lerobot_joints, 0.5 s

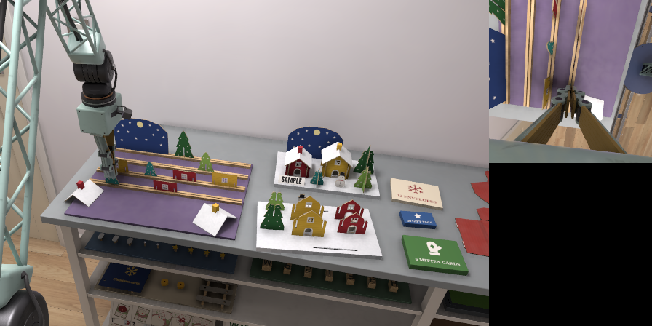R joints -13 36 111 0 32 101, 723 156 67, 0 0 -100, -100 -3 0, 1. Torso joints 56. Camera -255 -398 857, 81 12 -57, 18 -98 5
{"j1.pos": -12.7, "j2.pos": 36.4, "j3.pos": 111.4, "j4.pos": 0.0, "j5.pos": 32.1, "j6.pos": 100.8, "grip.pos": 1, "t1.pos": 55.9}

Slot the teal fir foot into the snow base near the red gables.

{"j1.pos": -10.9, "j2.pos": 32.7, "j3.pos": 110.4, "j4.pos": 0.0, "j5.pos": 36.9, "j6.pos": 99.0, "grip.pos": 0, "t1.pos": 55.9}
